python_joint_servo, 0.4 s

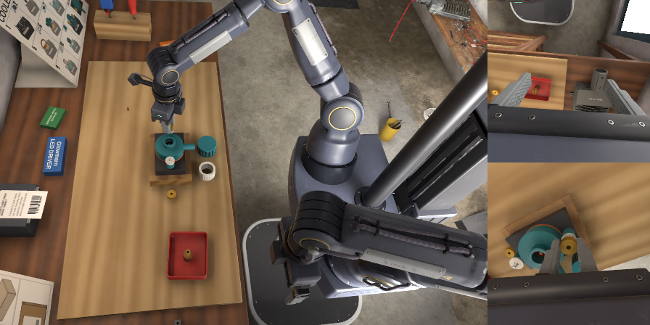R joints 18 37 22 89 -37 62 -140, 514 -256 129, 0 1 -100, -35 -94 -1, 24. L joints -27 -9 -8 115 -21 81 23, 296 217 299, 0 0 -100, 0 100 0, 110. Torso joints 514. Base. Camera 491 411 1013, -17 -51 -84, -99 12 12
right.servo_j([0.313, 0.647, 0.387, 1.545, -0.653, 1.089, -2.442])
right.gripper.move(0.024)
left.servo_j([-0.470, -0.160, -0.143, 2.010, -0.358, 1.419, 0.407])
left.gripper.move(0.110)
torso.move(0.514)
base.move(0.000, 0.000, 0.000)

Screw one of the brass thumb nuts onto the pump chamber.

right.servo_j([0.187, 0.623, 0.195, 1.552, -0.537, 1.028, -1.602])
right.gripper.move(0.000)
left.servo_j([-0.470, -0.159, -0.144, 2.008, -0.358, 1.420, 0.407])
